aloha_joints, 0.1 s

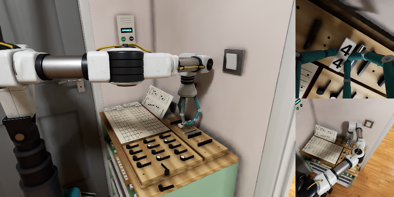R joints 93 30 -97 53 -87 83 -70, 710 -202 840, 1 0 -100, 5 -100 0, 17, tips 0 -21 199, 6 10 196, -6 10 196. Torso joints 299. Base. Camera 280 -841 1249, 33 88 -34, 93 -37 -5
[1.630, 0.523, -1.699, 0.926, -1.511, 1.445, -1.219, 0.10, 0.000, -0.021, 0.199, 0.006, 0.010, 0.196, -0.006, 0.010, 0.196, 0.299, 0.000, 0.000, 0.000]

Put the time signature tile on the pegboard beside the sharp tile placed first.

[1.637, 0.522, -1.698, 0.926, -1.508, 1.454, -1.218, 0.01, 0.000, -0.004, 0.194, -0.002, 0.000, 0.192, 0.001, 0.000, 0.192, 0.298, 0.000, 0.000, 0.000]
